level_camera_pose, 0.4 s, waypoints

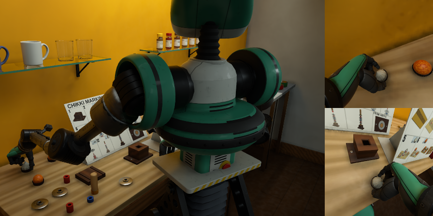R 13 638 1106, -14 98 -16, -10 15 98, 29, tips 15 16 124, 15 77 126, 6 43 74, -10 40 65, -22 39 59. L -582 634 1047, 1 99 16, 92 5 -40, 30, tips 15 -16 124, 15 -78 126, 6 -44 74, -10 -40 66, -21 -39 60. Base. Camera 660, 1 32 95, 100 -3 0
R503660527486598484490515598029t500500500i500500500m500500500r500500500l500500500 L355659512501599516592505460030t500500500i500500500m500500500r500500500l500500500 B500500500

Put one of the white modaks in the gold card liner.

R503660527486598484490514598019t500505500i500492500m500500501r500500501l500500501 L354659512501599516592506460019t500495500i500510500
